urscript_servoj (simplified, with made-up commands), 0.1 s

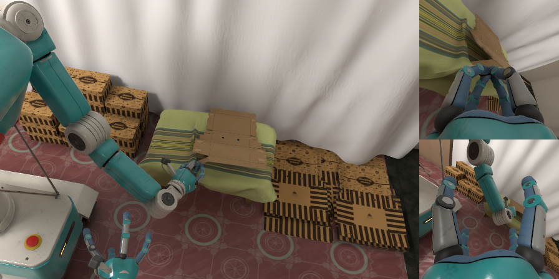R joints 43 23 -10 89 105 -88 32, 457 -71 445, -31 94 -15, 90 25 -35, 126, tips 0 -73 123, 72 0 123, 0 72 123, -72 0 123. L joints 59 -8 1 35 98 85 121, 592 285 263, 34 90 -28, 1 29 96, 0, tips 0 8 124, 9 0 122, 0 -6 121, -10 0 124. Torso joints 19. Camera 661 -401 1263, -4 63 -78, 99 15 7
right: servoj([0.7585, 0.4001, -0.1825, 1.5611, 1.8259, -1.5434, 0.5506])
right: rq_move(0)
right: set_thumb([0.000, -0.073, 0.123])
right: set_index([0.072, 0.000, 0.123])
right: set_middle([0.000, 0.072, 0.123])
right: set_ring([-0.072, 0.000, 0.123])
left: servoj([1.0234, -0.1315, 0.0174, 0.6022, 1.7128, 1.4787, 2.1078])
left: rq_move(255)
left: set_thumb([0.000, 0.008, 0.124])
left: set_index([0.009, 0.000, 0.122])
left: set_middle([0.000, -0.006, 0.121])
left: set_ring([-0.010, 0.000, 0.124])
set_torso([0.019])

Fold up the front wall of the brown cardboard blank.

left: servoj([1.0192, -0.1357, 0.0267, 0.6258, 1.7001, 1.4978, 2.2211])
left: set_thumb([0.000, 0.005, 0.122])
left: set_index([0.003, 0.000, 0.119])
left: set_middle([0.000, 0.001, 0.117])
left: set_ring([-0.008, 0.000, 0.124])
